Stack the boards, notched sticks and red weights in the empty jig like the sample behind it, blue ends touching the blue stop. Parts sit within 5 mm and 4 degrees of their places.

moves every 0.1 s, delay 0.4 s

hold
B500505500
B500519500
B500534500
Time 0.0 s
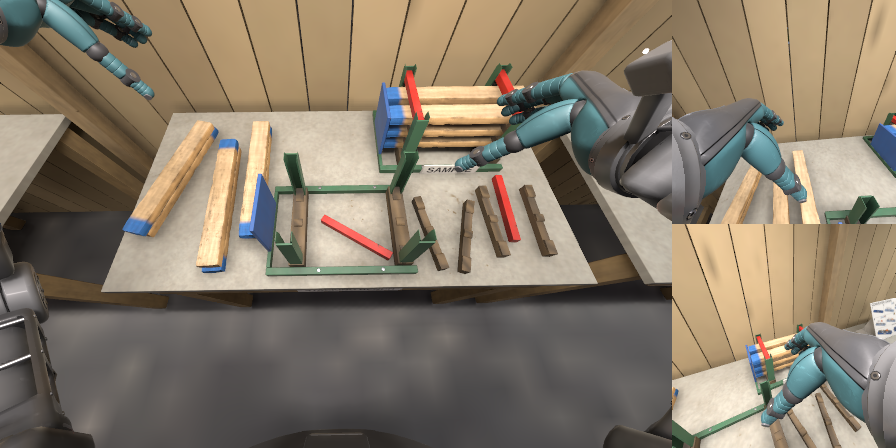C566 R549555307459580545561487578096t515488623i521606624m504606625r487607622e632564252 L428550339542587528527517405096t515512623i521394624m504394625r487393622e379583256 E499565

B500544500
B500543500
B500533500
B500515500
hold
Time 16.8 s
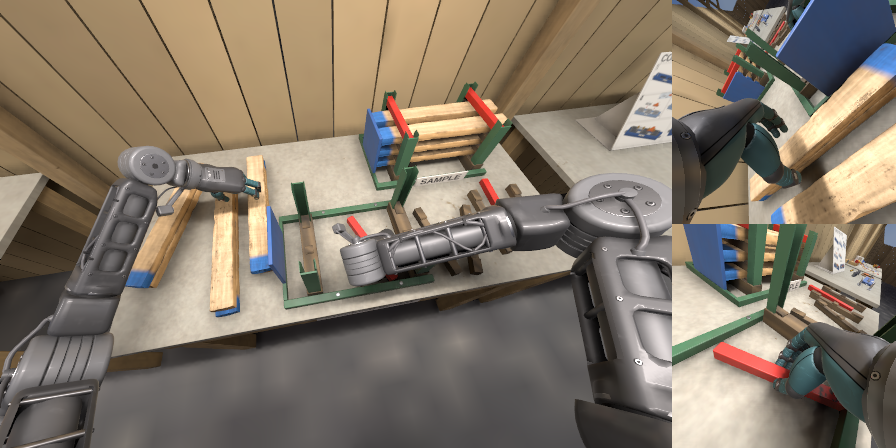C560 R525643315484596525585501553016t515531624i524562626m505562626r490541560e596567292 L433625344493594533402500478066t515493624i524412626m506413625r490460566e394605244 E490560

R501442501e507474492
R504442502m500486493r500501499e508468489
R509444503499501500500e510458483
R520449507500503500500e517458477
R532457511500504500500e525466472
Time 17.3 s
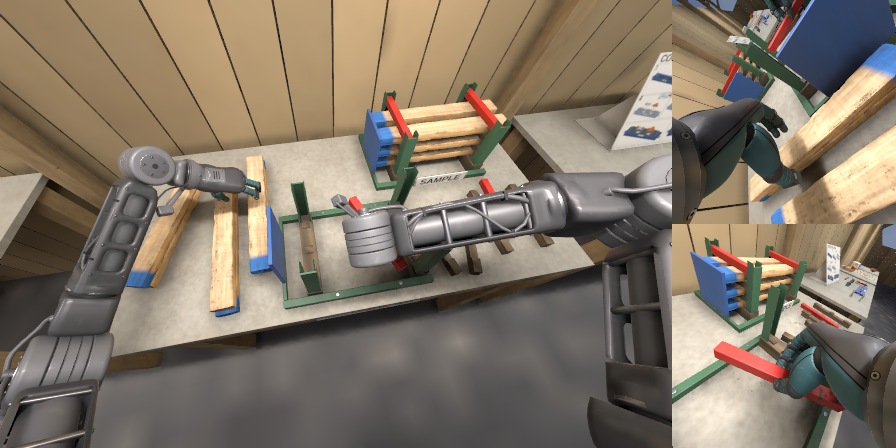C560 R525615315484595525585500553016t515531624i523562625m505562626r490542557e600554289 L433626344493594533402500478066t515493624i524412626m506413625r490460566e394606244 E490560

R542470514500505500500e532483472
R548481516500506500500e535499474
R552492517500506500500e537511475
R553496518501507500500e534515476
R553500517501507500500e530517477
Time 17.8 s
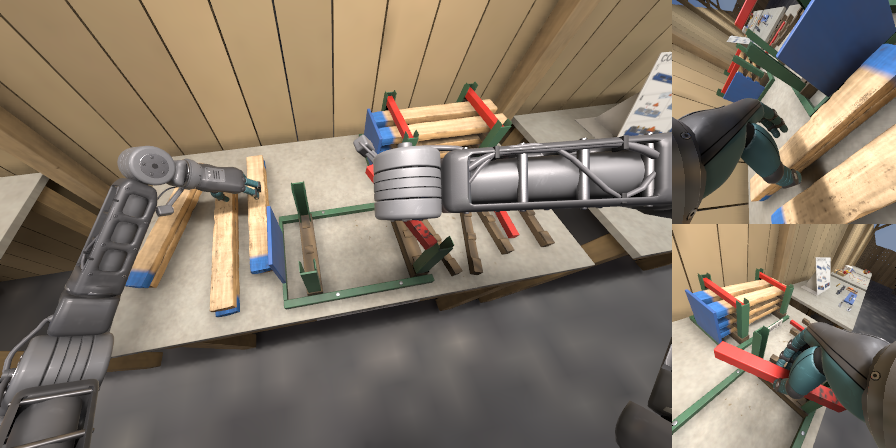C560 R538593320485596526587501549016t515530624i523562625m505562626r490543556e611538277 L433626344493594533402500478066t515493624i524412626m506413625r490460566e394606244 E490560

R552501517500507499500e527517478
R551506517500506499500e524518479
R551511517500506499500e521518480
R550515517501506500500
R548519516501506500500
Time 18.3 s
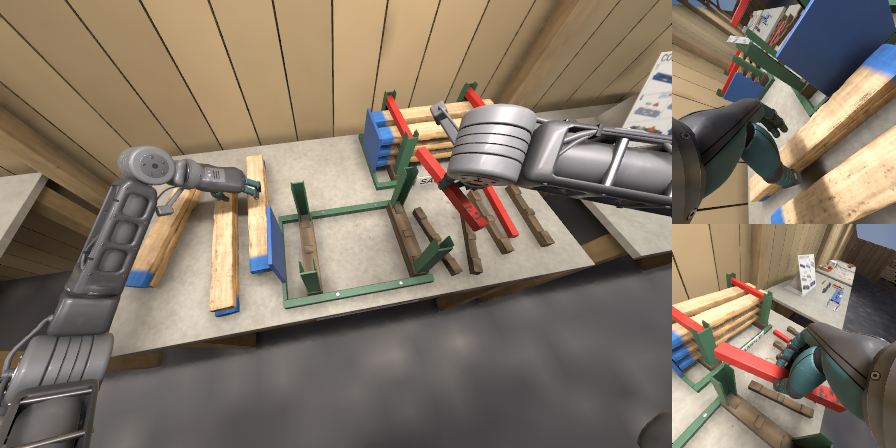C560 R565592329488596527593501538016t515530624i523562625m505562626r490543556e628545265 L433625344493594533402500478066t515493624i524412626m506413625r490460566e394605244 E490560

R546524515500506499500
R544527514500506499500
R543529514501506500500
R543530514501506500500
R542530514501505499500
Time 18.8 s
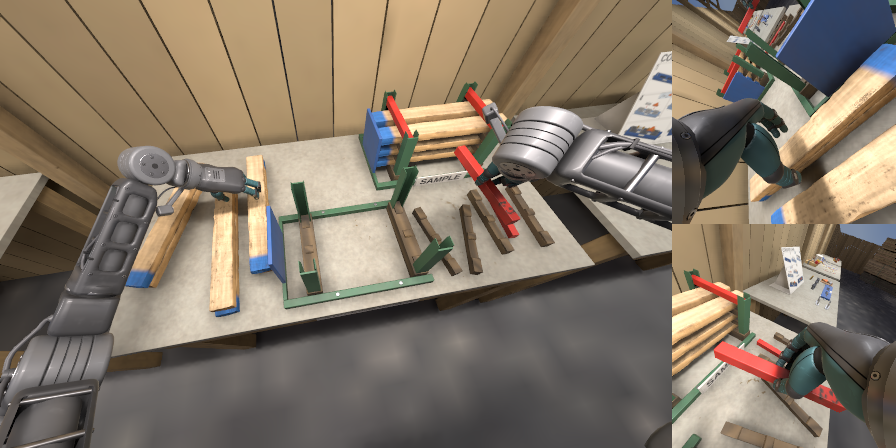C560 R590602338491596528596501528016t515530624i523562625m505562626r490543556e637556256 L433625344493594533402500478066t515493624i524412626m506413625r490460566e394605244 E490560

R542529514500505499500
R542529514500505500500
R541529514501505500500
R536527512501505500500
R529523510501504499500
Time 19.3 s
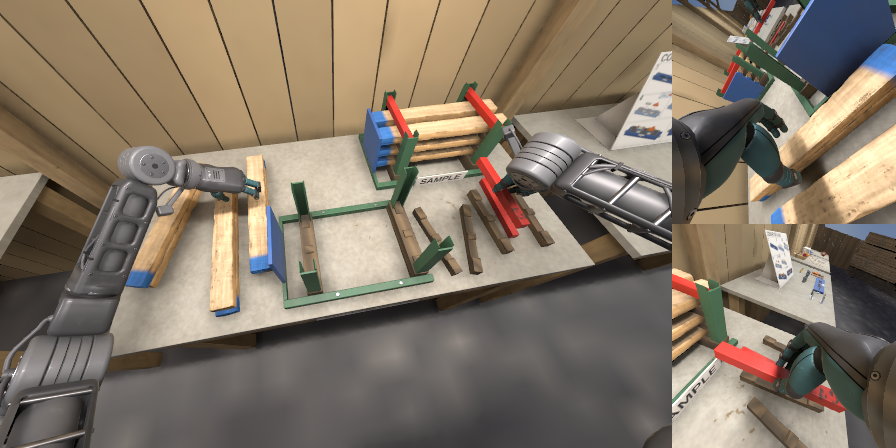C560 R612619346495596529598500518016t515530624i523562625m505562626r490543556e641563252 L433625344493594533402500478066t515493624i524412626m506413625r490460566e394605244 E490560

R518516507
R508511503500501500500
R502504501t502526490
hold
hold
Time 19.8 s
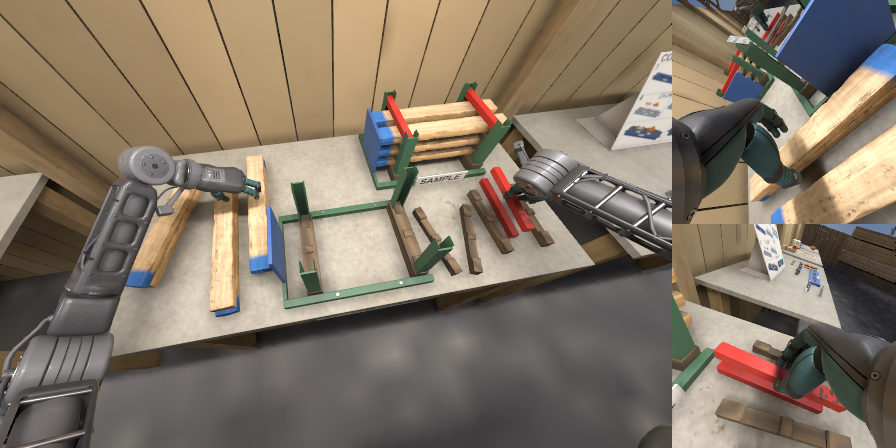C560 R629633352497595530599500511016t515530624i523562625m505562626r490543556e641566253 L433625344493594533402500478066t515493624i524412626m506413625r490460566e394605244 E490560

hold
hold
hold
R501496501
hold
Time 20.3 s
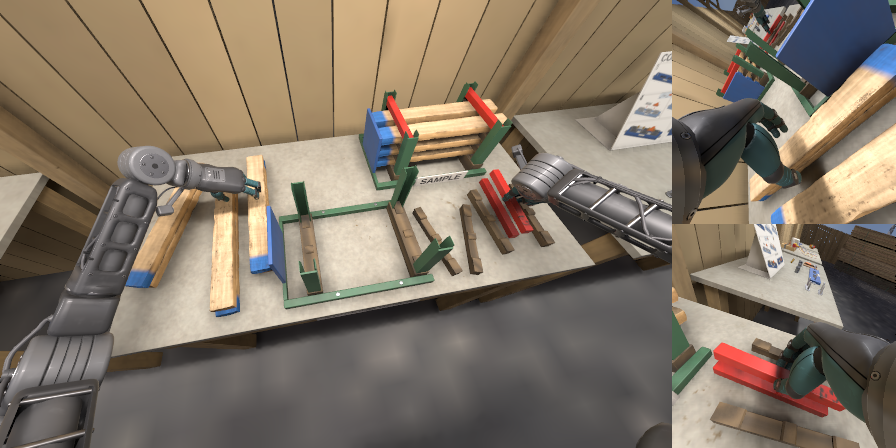C560 R630635352497596529599500510016t514530624i523562625m505562626r490543556e640566253 L433625344493594533402500478066t515493624i524412626m506413625r490460566e394605244 E490560

hold
hold
R499501503500500499500 L504503502
R498504505499500498500 L509506503
R498508506498500498500 L516512504500499500500
R498512505498500498500t502520493i499490496m500490495 L519517505t500495500i500504500m500505500
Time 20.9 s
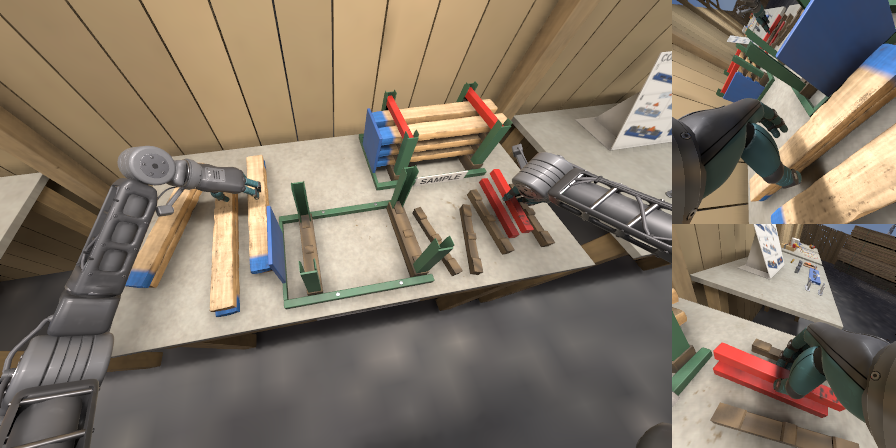C560 R630635352497596529599500510016t514530624i523562625m505562626r490543556e640566253 L433625344493594533402500478066t515493624i524412626m506413625r490460566e394605244 E490560

R499512503t501507498i500496499m500496499 L515524504
R500507502t500499500i500501500m500501500 L506528502t500495500i500504500m500505500
R500502501t500497500i500503500m500503500 L501523501t500496500i500504500m500505500
Rt500496500i499505500m500505500 L500515500t500496500i500505500m500505500
Rt501494500i500507500m500508500r500498504 L500507500t500501500i500505500m500505500
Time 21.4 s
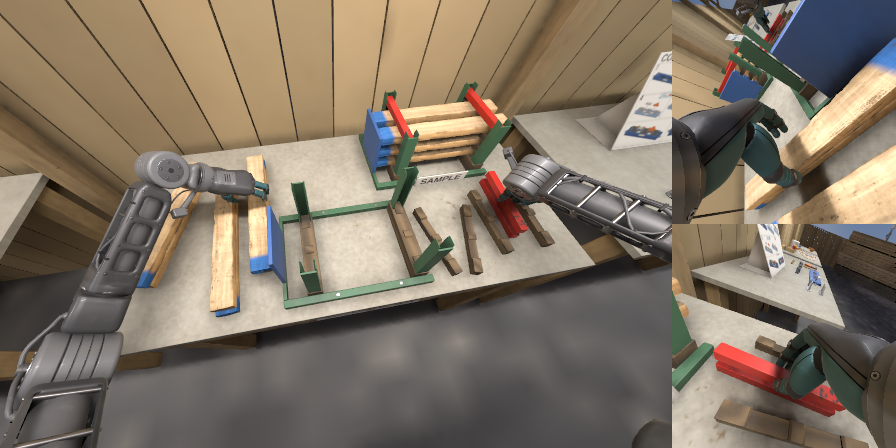C560 R629640354500596527599497511017t514530624i523562625m505562626r490543556e637566258 L439631346493594533403500477061t515491624i524415626m506416625r490460566e398609245 E490560

Rt501497500m501505499r500497506 L500503500500500501500i500505500m501500500
Rr500498507 Lt500494500i500502500m500502500r500500499
Rr500499505 Lt501482498i499505499m500507498r500500497
Rr500500503 Lt502471495i499510498m499512497
Rr500500502 Lt502471494i499513498m500514496r500500497
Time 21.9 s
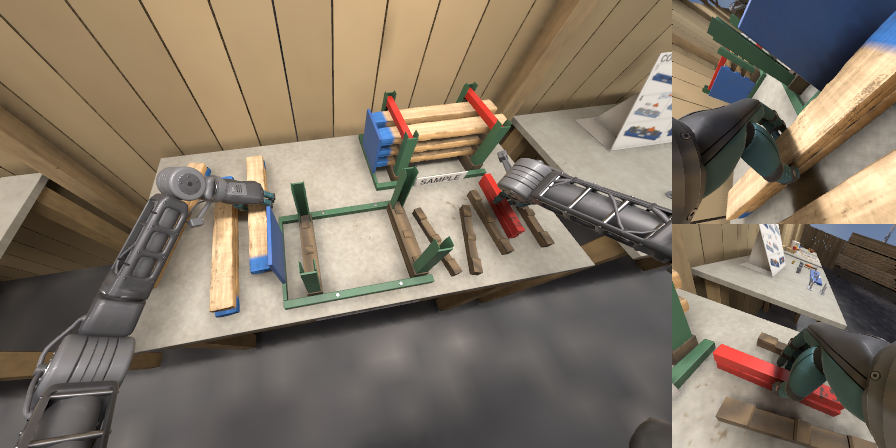C560 R629641354500596527599497511030t514524624i523568625m505569626r490541559e637566258 L440640346493594533403500477053t515489624i524421626m506421626r490460566e398611244 E490560

Lt502470494i499515498m500516496r500500497
Lr500500497
Lr500500497
R500501499 L501499500t502470493m499515496r500500497
hold
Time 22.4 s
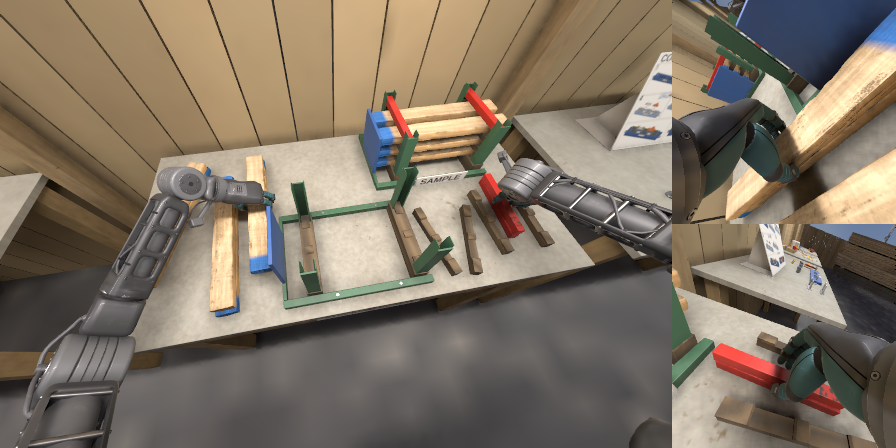C560 R629641354500596527599497511032t515523624i523570625m506570625r490540565e637566258 L439640346492594533403499477049t515486624i524422625m506422625r490459563e398611244 E490560

Lr500499498
hold
hold
R499494500 Lr499499499
R497488499499500500500
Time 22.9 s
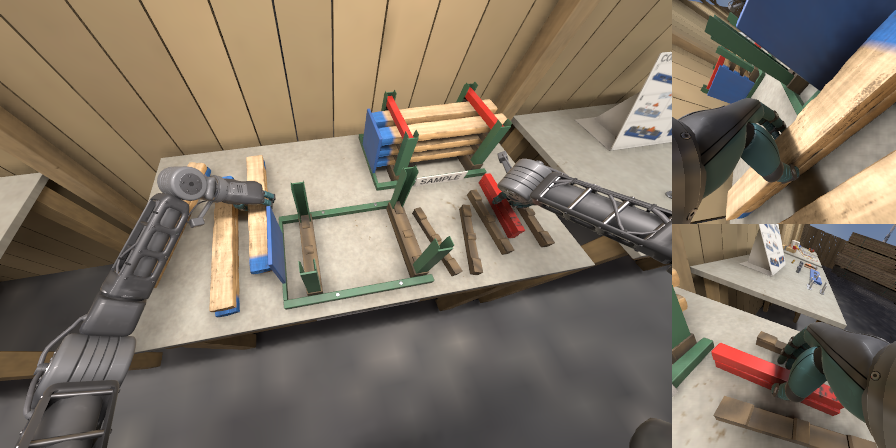C560 R629642354500596527599497511032t515523624i523570625m506570625r490540566e637566258 L440640346492594533403499477049t515486624i524422626m506422625r490459558e399611244 E490560

R488481495497498500500
R477479489495497500500
R464484483492496499500e497492504
R454493479490495499500e494491509
R448497477489494499500e490493515
R448498476488494499500e488493517
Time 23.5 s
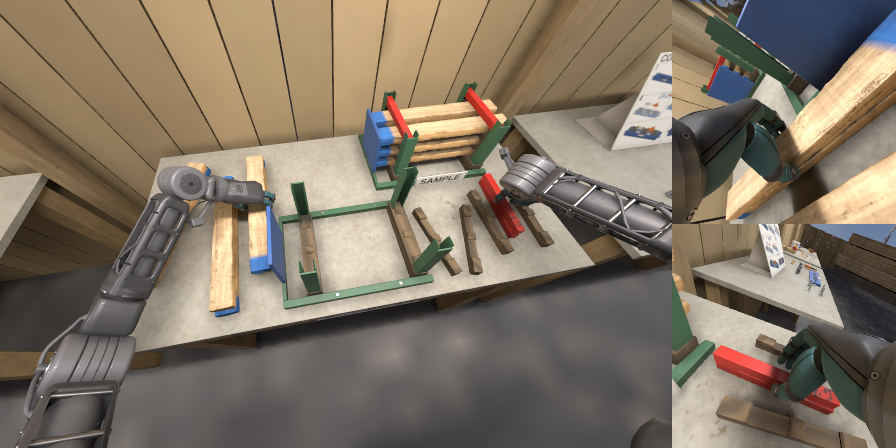C560 R625636352499597525599497512032t515523624i523570625m506570625r490540566e638565257 L440640346492594533403500477049t515486624i524422626m506422625r489458557e399611244 E490560

R448498477488493499500e485492520
R448498477488493498500e483493522
R448499477488494498500e478491525
R449502477488495498500
R455505480490495498500
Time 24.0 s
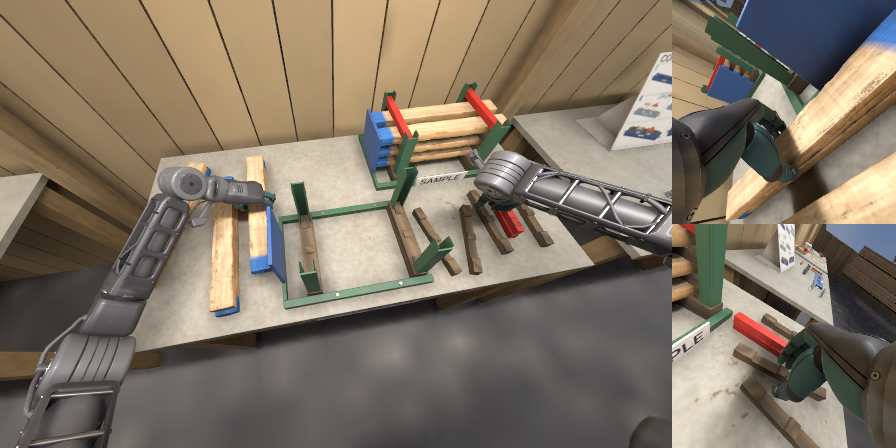C560 R601633339501600507597498522032t515523624i523570625m506570625r490540566e633561264 L440640346492594533403500477049t515486624i524422626m506422625r489458557e399611244 E490560

R463509483492496499500
R476511489494497500500
R488511494
R496507498
R499503500500500500500
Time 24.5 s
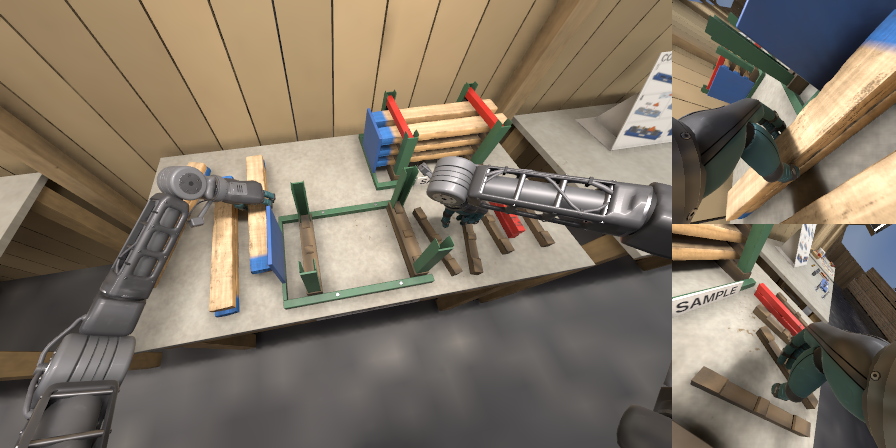C560 R576633326505599488594499533032t515523624i523570625m506570625r490540566e621559277 L440640346492594533403499477049t515486624i524422626m506422625r489458557e399611244 E490560

hold
hold
R502504500499499500500
R503509499t500505500i500495500m500496500
R503517499e498502502
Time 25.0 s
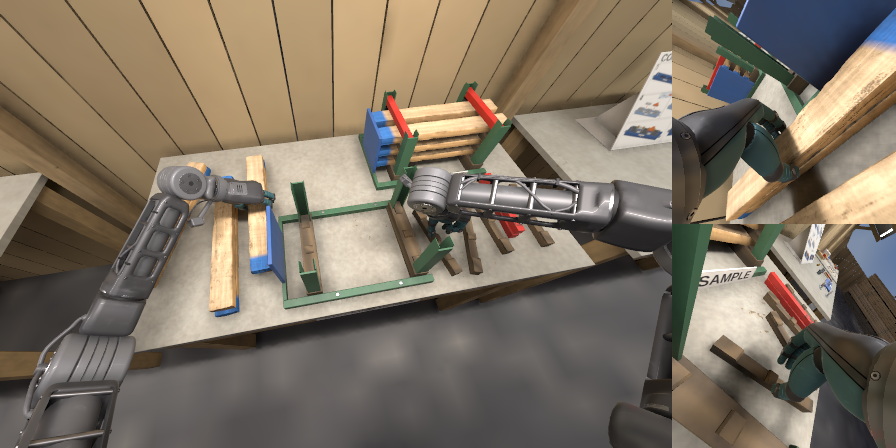C560 R571637324506599484594500534032t515523624i523570625m506570625r490540566e619560279 L440640346492594533403500477049t515486624i524422626m506422625r489458557e399611244 E490560

R502523500500500499500t500505500i500495500m500496500e495505505
R500520500t500504500i500495500m500496500
R500515500t500501500i500495500m500496500
R500507500t500498500i500499500m500496500
Rt500503499i500498499m500499500
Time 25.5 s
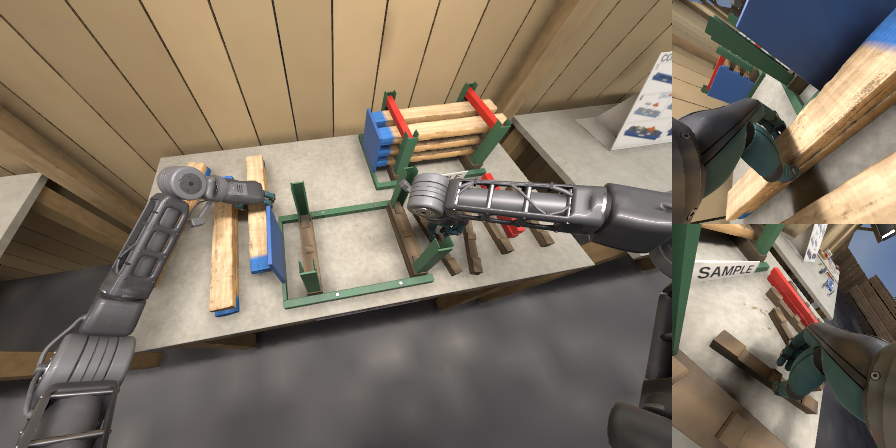C560 R573644324507598483594500535022t515528624i523565625m506566625r490540566e618561280 L440640346492594533403500477049t515486624i524422626m506422625r489458557e399611244 E490560

Rt501512497i499495498m500498499r500500498
Rt502519495i499492498m500495498r500500497
R500499501t502519494i499491497m500493497 L500498500t501472494m500514496r500499499
R501494501i499490497m499492497r500500497 L500493500t501474495i499513498m500513497
R502487501t502517495r500500497 L500486500t501476496i499512498
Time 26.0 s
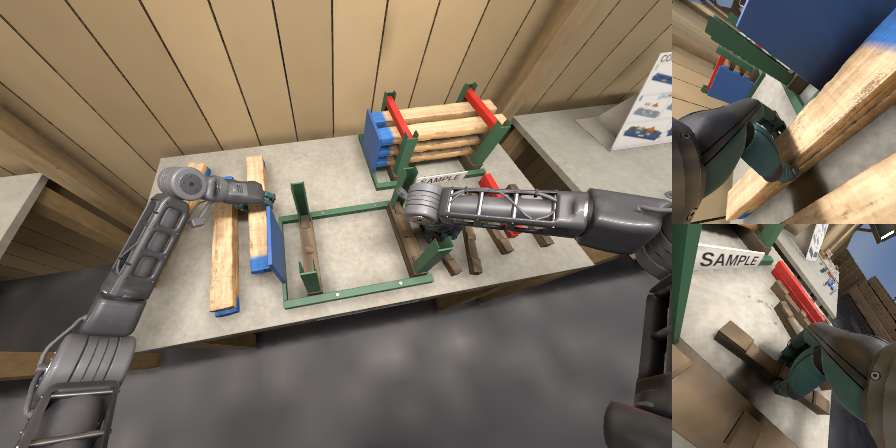C560 R573648323507598483594500535019t515529624i524562625m506563625r490540565e617563280 L440640346492594533403500477049t515486624i524422626m506422625r489458557e399611244 E490560

R508475502 L502473500500503500500t500477496i499511498m500512497
R516466504499501500500r500501497 L505461499500507500500t500478496
R527461508499503500500 L510449498500512501500m499511497
R536461511499504500500e518487480 L513445497500516501500t501479496i498510498
R542462511498505500500r500501498 L514442497500518501500
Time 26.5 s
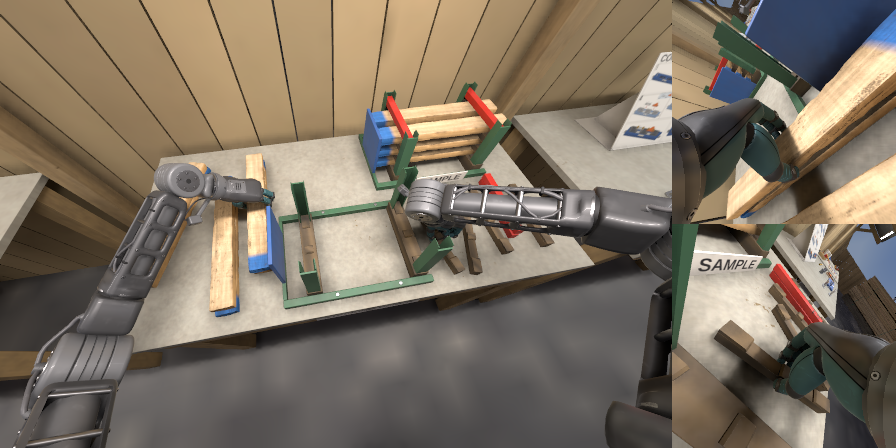C560 R574642324507598483594500535017t515531624i524562625m506563625r490540560e619562279 L440635346492594533402499478050t515487625i524422626m507422626r489457556e398609245 E490560

R542461511498505499500 L514444496500519502500t501479497i499510499
R542462511498505499500 L516445496500519502500
R542462512498504499500r500501499 L519451495500519502500t501480497
R543462511498504499500 L524463494500519502500
R542462511498504499500e506492490 L530477492500520502500
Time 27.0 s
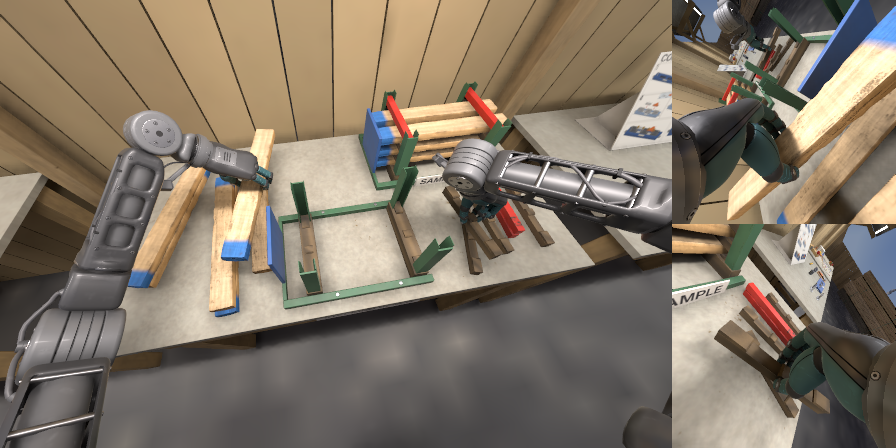C560 R592622329506598480596500529017t515531624i524562625m506563625r490542557e629556268 L447607344500594534400497506050t515487624i523422625m506422626r489457556e402596256 E490560

R538467510499504499500 L535489491500520501500
R533473509499504499500 L538496490501520501500
R523485506 L538500490501519502500
R514495504500501500500 L538499490501519502500e520488510
R507500502 L538498490501520501500e517482509
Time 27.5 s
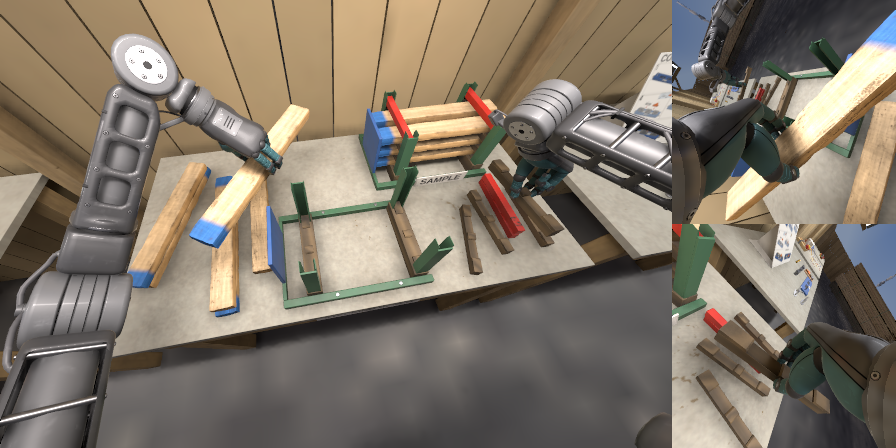C560 R613603335505597476598500521017t515531624i524562625m506563625r490543556e633554262 L461591341509594533409494541050t515487624i524422626m506422626r489457556e412585265 E490560

L538499490501520501500e517480508
L538499490501519501500e518477508
L539499490501519501500e520477506
L538499491501520501500e525476506
Re500500500 L538499491501520501500e529477506
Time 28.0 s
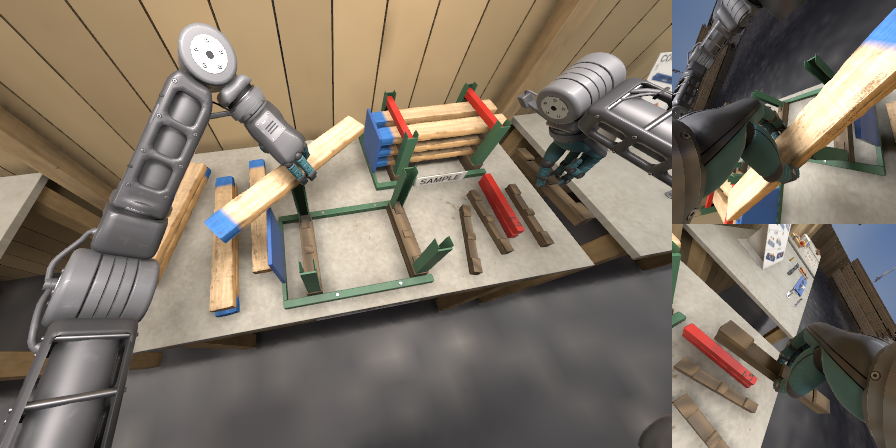C560 R621599337505597476598500519017t515531624i524562625m506563625r490543556e634554261 L481590336518594530430491570050t515487624i524422626m506422626r489457556e423578270 E490560

L538498490502520500500e531479504
L538500490502519500500e532479502
L535506491502518501500e534483501
R500500500 L531514493502515501500e530488500
L521532495501510500500e516497501
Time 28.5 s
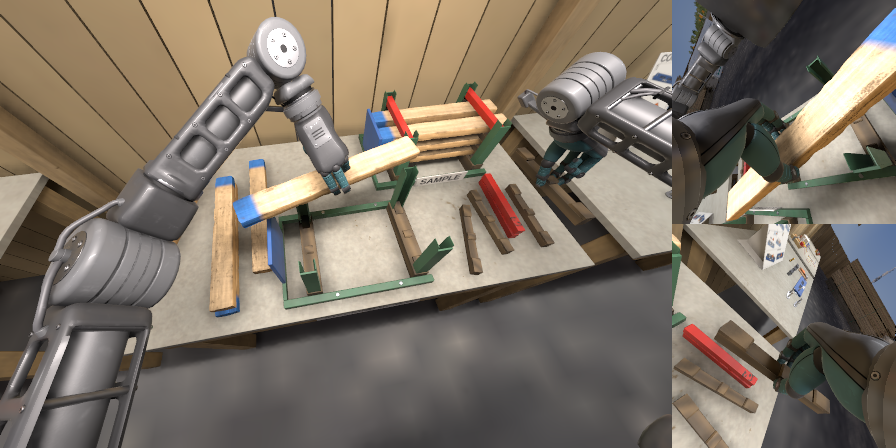C560 R621599337505597476598500519017t515531624i524562625m506563625r490543556e633554262 L502590331526594524459488591050t515487624i524422626m506422626r489457556e436566274 E490560

L511546498501506500500e503505500
L502555500e497516502
L500556500e496522502
Re500501500 L499551500e497526501
L500543500
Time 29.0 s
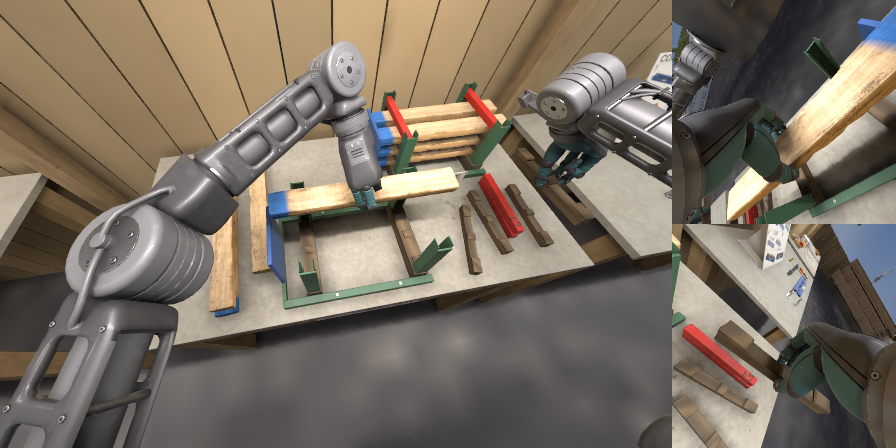C560 R621599337505597476598500519017t515531624i524562625m506563625r490543556e633554261 L516603327530593519482486597050t515487624i524422626m506422626r489457556e448562274 E490560

L500531500
L500519500
L500507500
hold
hold
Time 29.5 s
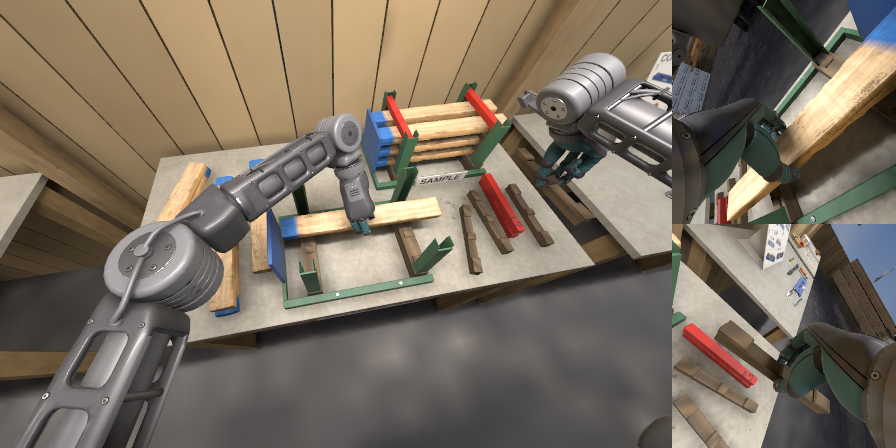C560 R621599337505597476598500519017t515531624i524562625m506563625r490543556e634554262 L516627327530593519482486597050t515487624i524422626m506422626r489457556e447572274 E490560

L499505503
L498511504499500500500
L497513503
L496509500
L495505497499499500500
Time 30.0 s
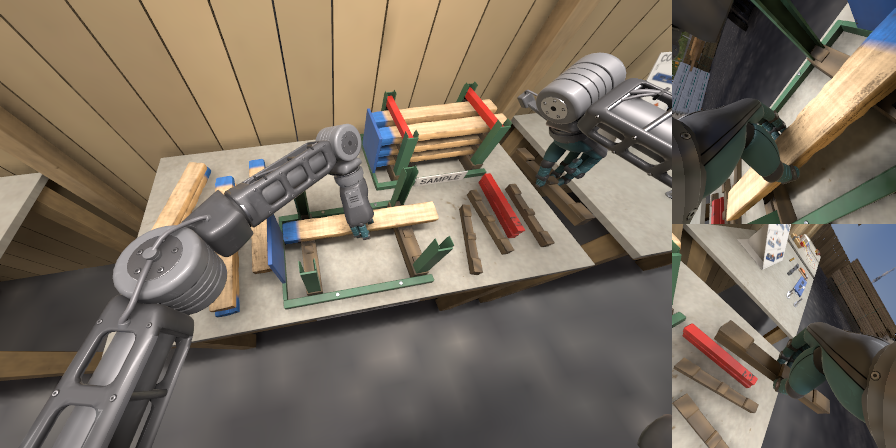C560 R621599337505597476598500519017t515531624i524562625m506563625r490543556e634554261 L516631328530593520482485597050t515487624i524422626m506422626r489457556e448575274 E490560

L496502496497499499500
L495502499492500498500
L495504502488501498500t500485498i499507499m500507498
L496503502491500499500t500495500i500502500m500503500
L498501501t500501500i500499500m500499500
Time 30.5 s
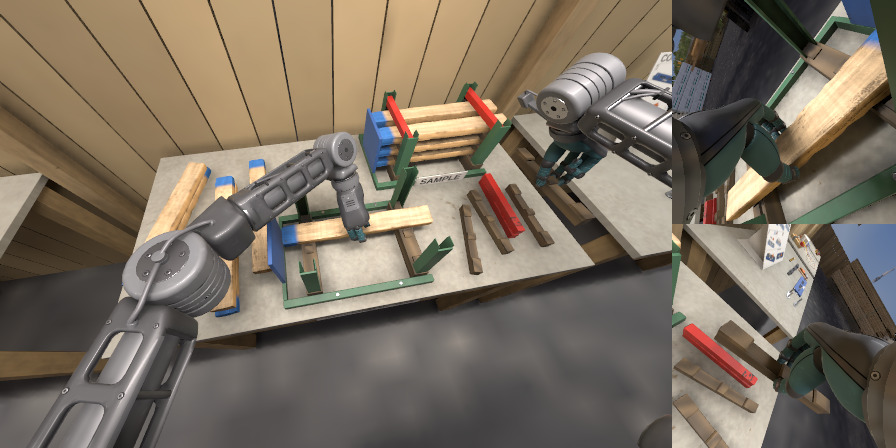C560 R621599337505597476598500519017t515531624i524562625m506563625r490543556e634554261 L514635327530594518481487597050t515487624i524422626m506422626r489457556e447578274 E490560

Lt500503500i500497500m500497500
Lt500504500i500495500m500495500
Lt500506500i500493500m500493500r500502504
L500500500t500503500i500495500m500495500r501503506
Ri498490497m500492496 Li500498500r501503507
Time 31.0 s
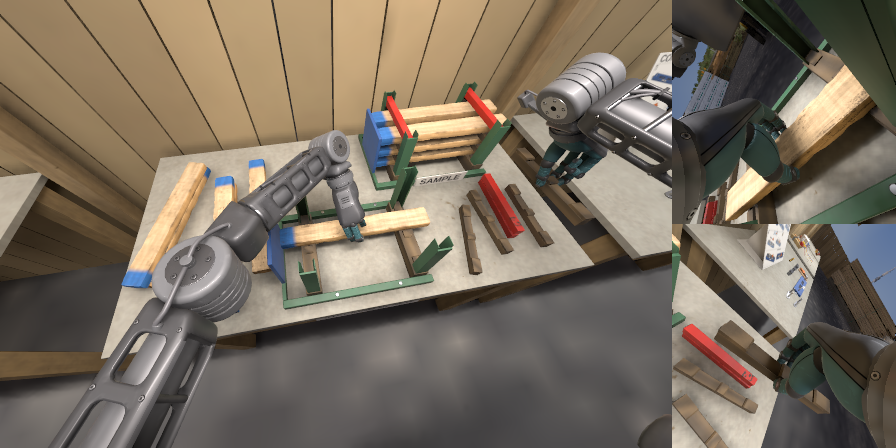C560 R621599337505597476598500519017t515531624i524562625m506563625r490543556e634554261 L512637327533594506481500598054t515489624i524420626m506420626r489457556e455580273 E490560

L500499500t500499500r500501506
L500495500r500500504
L499488500t500501500i500499500m500499500
L496477501500498500500
L492466501500495500500e478483504
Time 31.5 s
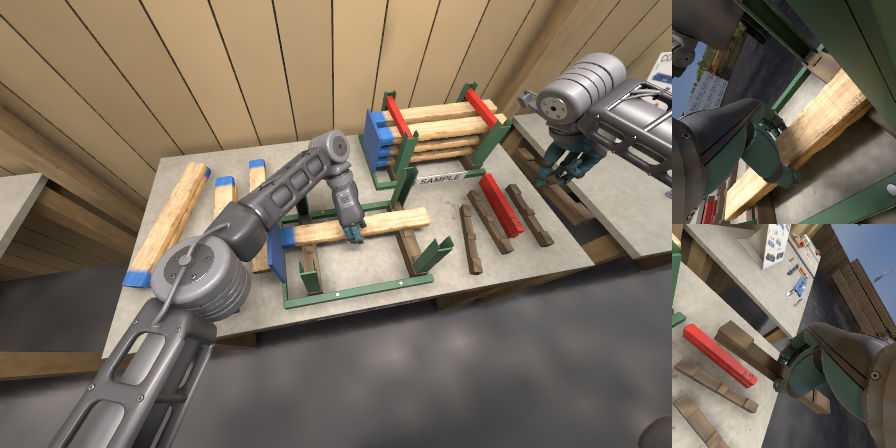C560 R621599337505597476598500519017t515530624i524562625m506562625r490543556e634554261 L512637327532594506481500598064t515493625i524414626m506414626r490460564e455580273 E490560

L484458501500491500500e465480504
L478453501500488499500e457479502
Re499497500 L474452502500487499500e458480498
L473452502499486500500r500500501e463480495
L470456502499486500500e463481493
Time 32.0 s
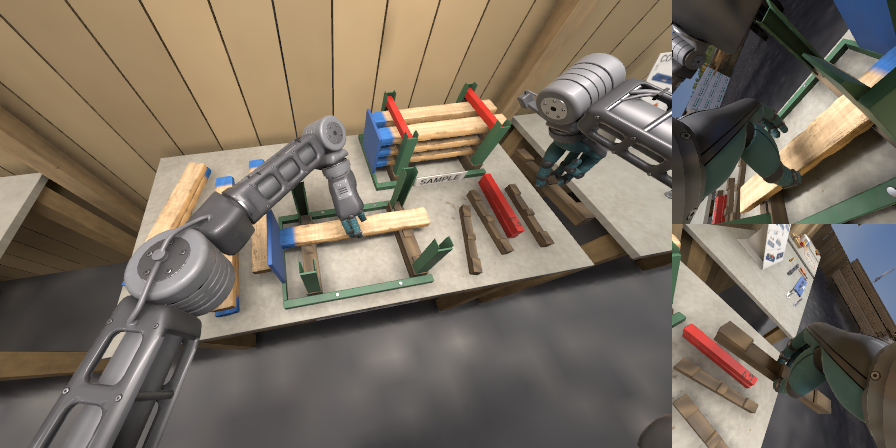C560 R621599337505597476598500519017t515530624i523562625m506562625r490543556e634554261 L509623328532594509475499597066t515494625i524413626m506413626r490460565e445574274 E490560

L464460503500486499500
L457467504500486499500
L452476504499487500500
L450482504500488500500e465493486
L447490505500490500500e466494483
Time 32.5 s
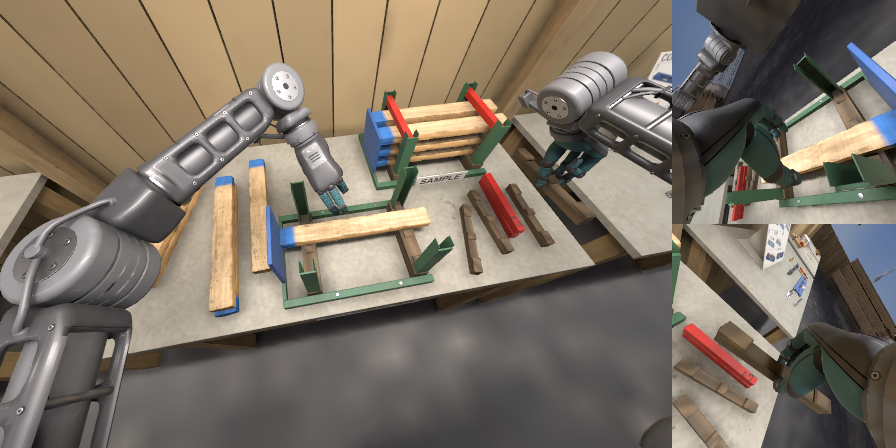C560 R621600337505597476598500519017t515530624i523562625m506562625r490543556e633553261 L493600329529594517451500587066t515494625i524413626m506413626r490460566e424565271 E490560

L446497505500490500500e468498483
L446500505500491500500e472500484
L446505505500490500500
L446508505500490500500
L446512504500489500500
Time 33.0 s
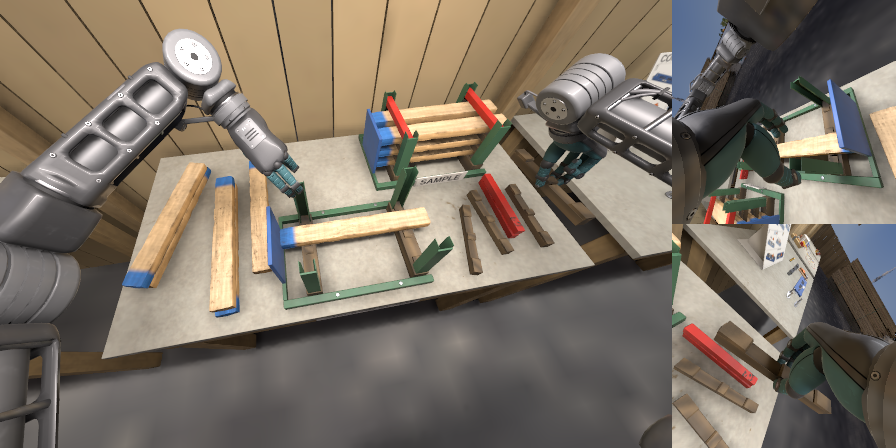C560 R621599337505597476598500519017t515530624i523562625m506562625r490543556e633553261 L466591331525594523434500575066t515494625i524413626m506413626r490460566e405561263 E490560

L447515505500488500500e479505485
L449519505499488500500e482505485
L450520505500487500500e483508486
L451523504500487501500e484509485
L451525504500486501500e486509487
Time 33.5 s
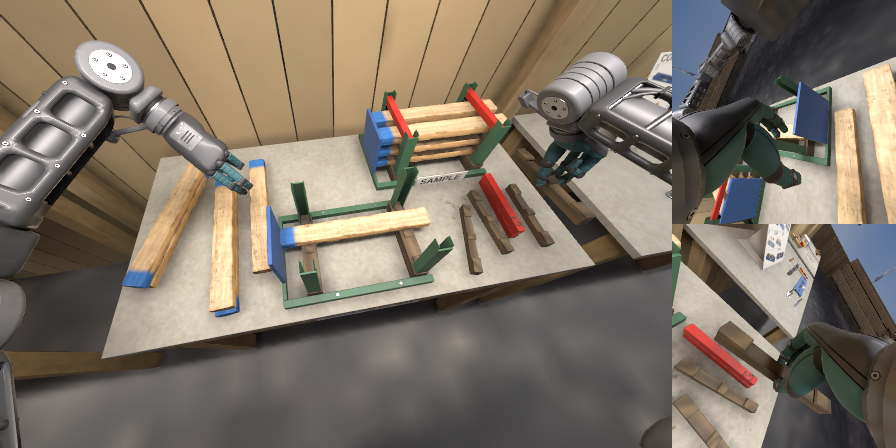C560 R621599337505597476598500519017t515530624i523562625m506562625r490543556e633553261 L438595333521594527420500561066t515494625i524413626m506413626r490460566e392564254 E490560

L452526504500486500500e488509487
L452525504500486500500
L452524504501487500500
L452525505501487500500
L452526505500486501500
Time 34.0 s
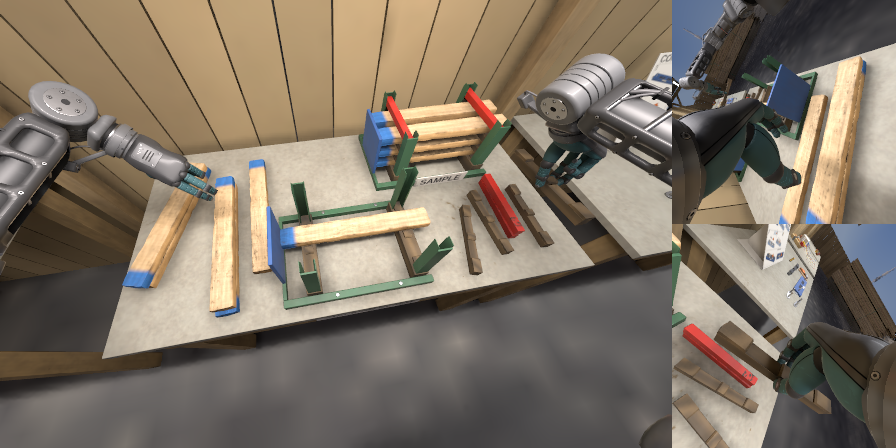C560 R621599337505597476598500519017t515530624i523562625m506562625r490543556e633553261 L411608335514594531408501540066t515494625i524413626m506413626r490460566e385568246 E490560

L454525504500486501500
L461525504500489500500
L470525503500492500500
L483521502500495501500e505505505
L493515501e502502502
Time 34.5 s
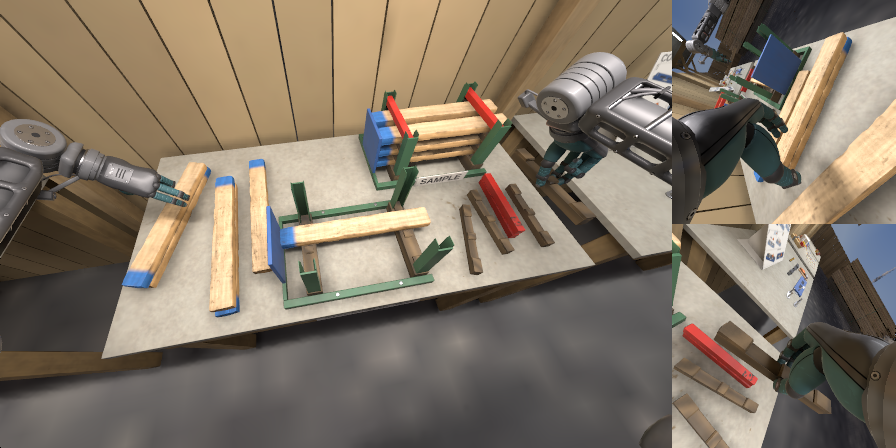C560 R621599337505597476598500519017t515530624i523562625m506562625r490543556e633553261 L386621337506594533401500516066t515494625i524413626m506413626r490460566e383574244 E490560

L498507500
hold
L500500500
hold
hold
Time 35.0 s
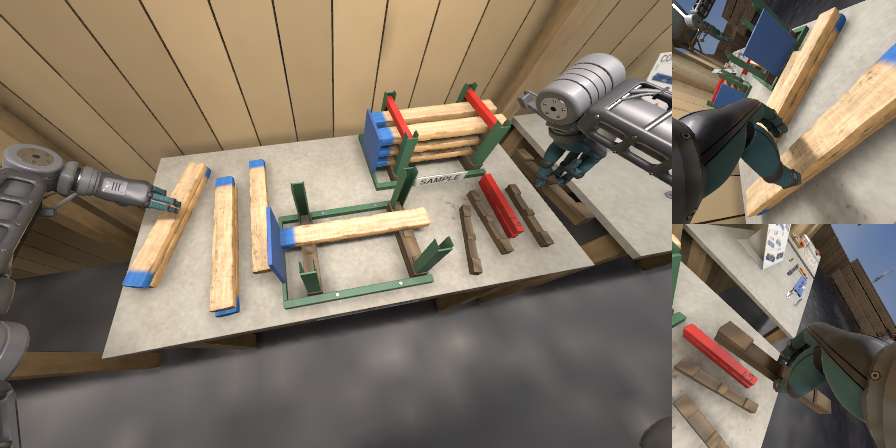C560 R621599337505597476598500519017t515530624i523562625m506562625r490543556e633553261 L377630338503594534400500508066t515494625i524413626m506413626r490460566e386577247 E490560

hold
L500503498500499499500
L500509496t500496500i500504500m500505500
L500517496501499500500
L501523498t500496500i500504500m500505500
L500521499t500496500i500504500m500505500
L501514500t500496500i500505500m500506500
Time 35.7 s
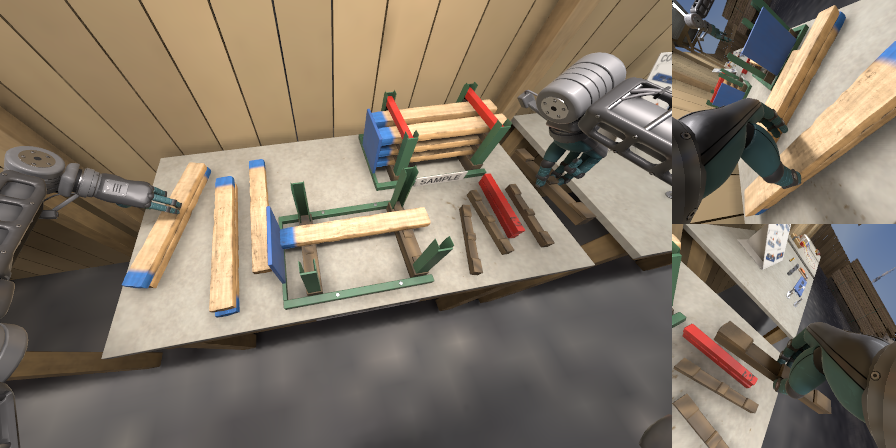C560 R621599337505597476598500519017t515530624i523562625m506562625r490543556e633553261 L377632337503594534400501507064t515493625i524414626m506414626r490460566e384578245 E490560

L500506500t500501500i500505500m500506500
Li500505500m500501500
Lt500499500i500501500m500502499
Lt501490499i500502499m500504498r500500498
Lt501482498i499505499m500507498r500500497
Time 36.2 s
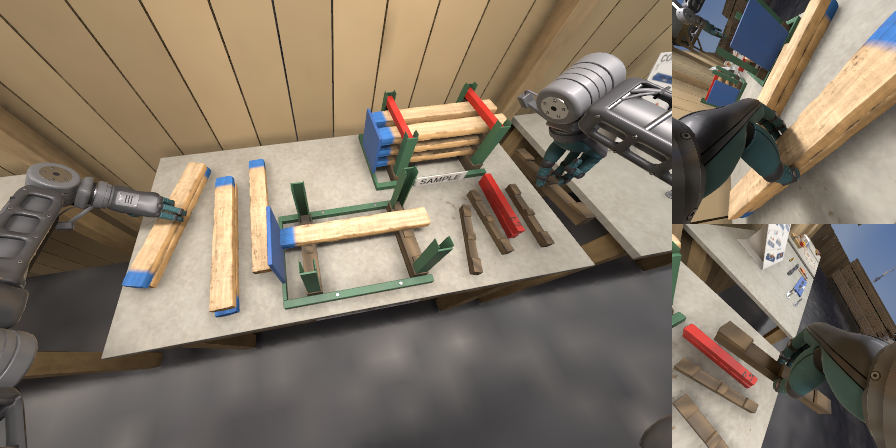C560 R621599337505597476598500519017t515530624i523562625m506562625r490543556e633553261 L377640336502594535400500506053t515489625i524421626m506422626r490460566e384582245 E490560

Lt502479498i499508499m500509498r500500497
Lt501481498r500500497
L501495500t501481498i499510499m500511498r500500497
L502488500t501481497r500500497
L508477499500502500500r500500497
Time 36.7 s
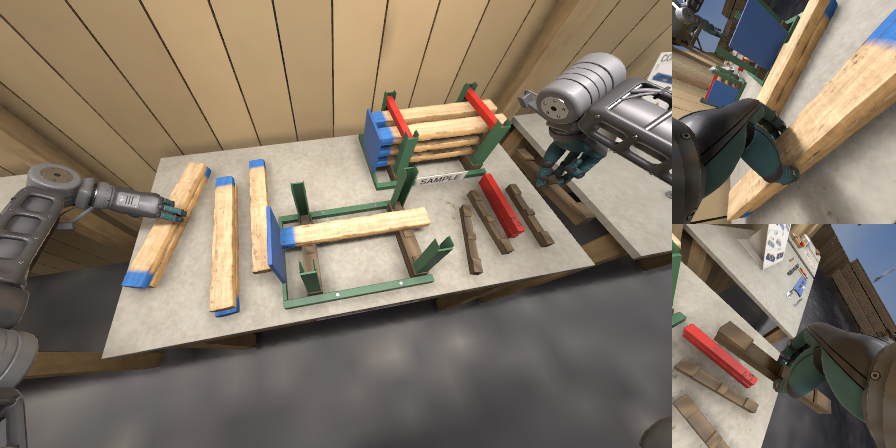C560 R621599337505597476598500519017t515530624i523562625m506562625r490543556e633553261 L377640336502594535400500506050t515488624i524422625m506422625r490460564e384582245 E490560

L517468497500505500500
L530465494500508501500r500499497e488483488
L541468491500511501500e490485490
L547470490500513501500e493486491
L547471491501513501500r500499499
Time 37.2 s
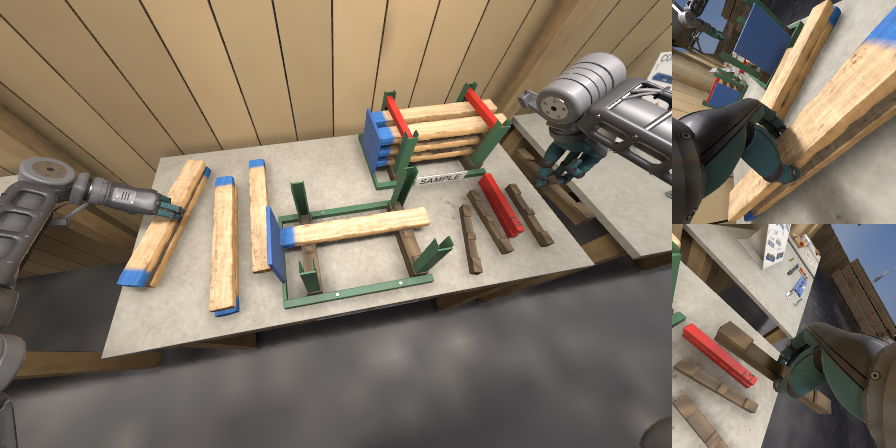C560 R621599337505597476598500519017t515530624i523562625m506562625r490543556e633553261 L381632336503594534400500510050t515488624i524423626m507423626r490460559e382579242 E490560

L546472490500512501500
L547470490500513500500
L548471490500513501500r500499499
L547471491501513501500e506488508
L546471490500513501500e508487511
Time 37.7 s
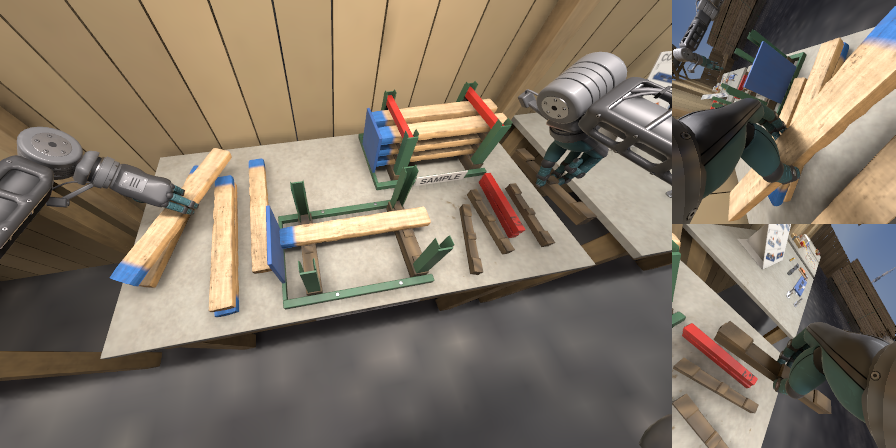C560 R621598337505597476598500519017t515530624i523562625m506562625r490543556e633553261 L404616331508594534405497530050t515488624i524423626m507423626r490458556e378571238 E490560

L546471490500513501500e510488512
L548471490501512501500e511489513
L548473490501512500500e513489515
L549475490501513500500e516488517
L550481490500514501500e520491520
